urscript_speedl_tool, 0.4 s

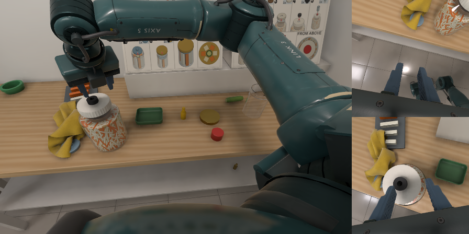R -213 248 358, -28 88 39, 83 2 56, 55. L -349 250 106, -6 90 43, 99 1 13, 28. Camera 475, 0 71 71, 100 0 0

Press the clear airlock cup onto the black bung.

speedl(in_tool([-0.062, 0.248, -0.044, -0.12, 0.02, 0.22]), a=5) # right
rq_move(128) # right
speedl(in_tool([0.000, 0.000, 0.000, 0.00, 0.00, 0.00]), a=5) # left
rq_move(190) # left
